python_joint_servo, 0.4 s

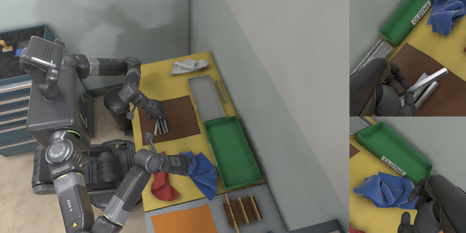R joints 97 80 -82 128 -113 72 -130, 441 -320 130, -1 0 -100, 100 0 -1, 9, tips 17 30 107, 18 64 108, 7 43 74, -10 40 66, -21 39 59. L joints 66 15 -67 123 33 -104 65, 400 -36 65, 0 0 -100, -94 33 0, 2, tips 18 -34 106, 18 -57 108, 6 -45 63, -10 -43 56, -22 -42 51. Torso joints 214. Base. Camera 407 -621 1037, 7 51 -86, 97 -23 -6
right.servo_j([1.696, 1.401, -1.435, 2.227, -1.965, 1.252, -2.261])
right.gripper.move(0.009)
right.move_thumb(0.017, 0.030, 0.107)
right.move_index(0.018, 0.064, 0.108)
right.move_middle(0.007, 0.043, 0.074)
right.move_ring(-0.010, 0.040, 0.066)
right.move_little(-0.021, 0.039, 0.059)
left.servo_j([1.154, 0.259, -1.176, 2.152, 0.578, -1.818, 1.134])
left.gripper.move(0.002)
left.move_thumb(0.018, -0.034, 0.106)
left.move_index(0.018, -0.057, 0.108)
left.move_middle(0.006, -0.045, 0.063)
left.move_ring(-0.010, -0.043, 0.056)
left.move_little(-0.022, -0.042, 0.051)
torso.move(0.214)
base.move(0.000, 0.000, 0.000)

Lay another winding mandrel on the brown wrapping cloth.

right.servo_j([1.697, 1.401, -1.434, 2.227, -1.964, 1.253, -2.262])
right.move_middle(0.007, 0.043, 0.073)
right.move_ring(-0.010, 0.040, 0.065)
left.servo_j([1.204, 0.277, -1.253, 2.155, 0.552, -1.930, 1.405])
left.gripper.move(0.000)
left.move_thumb(0.018, -0.040, 0.103)
left.move_index(0.020, -0.051, 0.105)
